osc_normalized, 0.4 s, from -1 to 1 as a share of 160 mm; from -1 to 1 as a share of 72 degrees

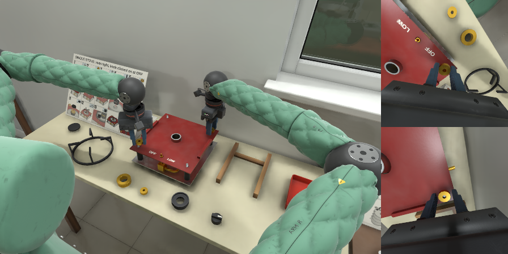R 768 141 102, 0 0 -100, 99 15 0, 36. L 511 281 127, 0 0 -100, -73 68 0, 27. Base. Camera 121 -279 731, 60 49 -63, 64 -76 2

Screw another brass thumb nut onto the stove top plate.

[-0.002, 0.004, -0.003, 0.001, -0.001, 0.394, 0.34, 0.019, 0.081, -0.019, 0.000, 0.000, 0.013, 0.59, 0.000, 0.000, 0.000]
